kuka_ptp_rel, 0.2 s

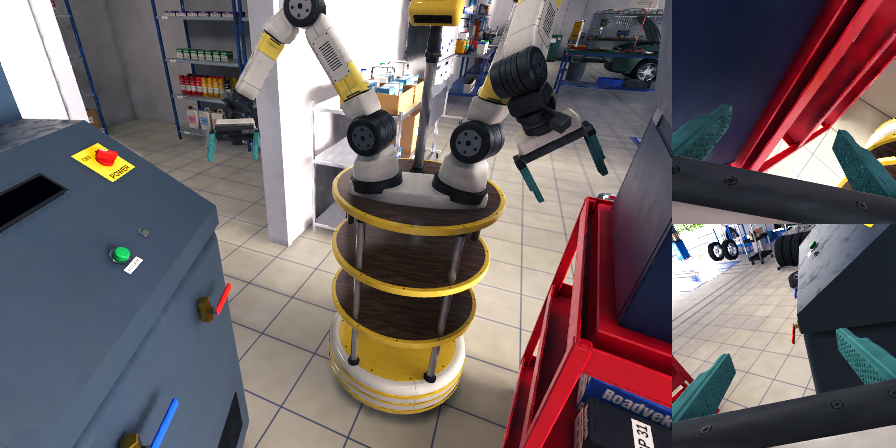R joints 109 20 21 119 59 79 35, 306 -513 1066, 89 32 -34, 33 -94 -2, 110. L joints 59 1 67 125 134 -76 31, 398 301 1111, -10 60 -80, 0 -80 -60, 110. Camera 1187 -22 1405, -85 -19 -50, -22 97 1

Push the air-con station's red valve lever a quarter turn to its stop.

L: PTP_REL {A1 0.55, A2 0.07, A3 -0.73, A4 0.86, A5 -0.13, A6 1.29, A7 -0.54}
L: GRIP(70.0)
